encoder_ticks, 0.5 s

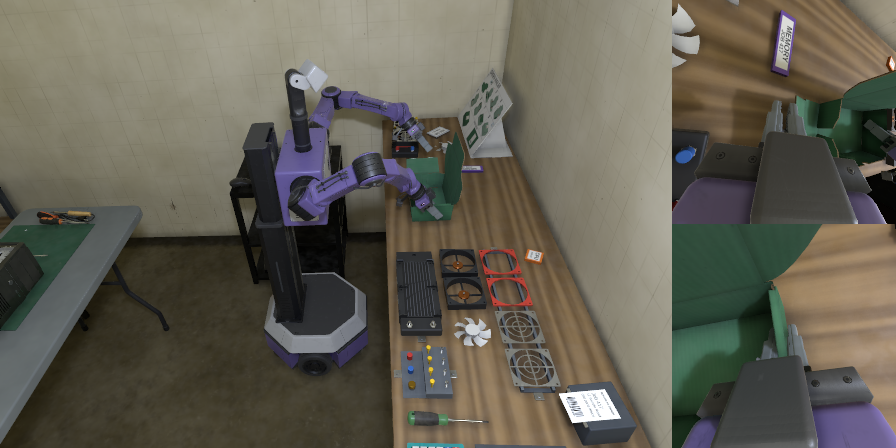R joints 131 18 42 114 -96 -54 117, 553 -82 832, 62 0 -78, 0 -100 0, 13. L joints 144 80 36 115 -71 -48 47, 558 310 901, 61 -35 -71, -8 -92 39, 10. Torso joints 612. Base. Camera 300 -1548 1964, -8 78 -62, 100 4 -8
3542,2255,2526,3344,956,1430,3378,13,3682,2956,2460,3355,1244,1500,2578,10,612,0,0,2048

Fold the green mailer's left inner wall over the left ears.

3536,2249,2522,3346,926,1426,3410,10,3644,2936,2420,3389,1084,1606,2722,10,612,0,0,2048
